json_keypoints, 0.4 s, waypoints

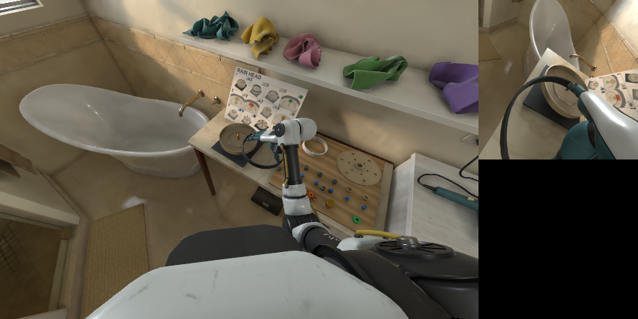R 483 -176 972, -1 -1 -100, 74 67 -1, 96, tips 19 -21 119, 27 143 97, 4 150 105, -18 148 94, -38 124 85. Base. Head -6 56. Camera 62 -12 1549, 56 -6 -82, -11 -99 0
{"arm": {"points": [484.2, -175.6, 1092.4, 439.9, -215.1, 973.0, 525.9, -137.3, 971.7], "thumb": [19.3, -21.3, 119.5], "index": [26.9, 143.0, 97.1], "middle": [3.9, 150.2, 105.4], "ring": [-17.6, 147.7, 94.4], "little": [-38.0, 123.7, 85.0]}, "base": [0.0, 0.0, 0.000], "head": [-0.106, 0.969]}

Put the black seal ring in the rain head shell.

{"arm": {"points": [568.7, -114.7, 1085.2, 526.5, -160.4, 967.3, 604.7, -74.8, 963.2], "thumb": [20.7, -30.5, 114.5], "index": [26.9, 143.1, 97.0], "middle": [2.9, 158.3, 95.6], "ring": [-17.5, 147.6, 94.5], "little": [-38.3, 124.5, 83.7]}, "base": [-0.1, 0.0, 0.001]}
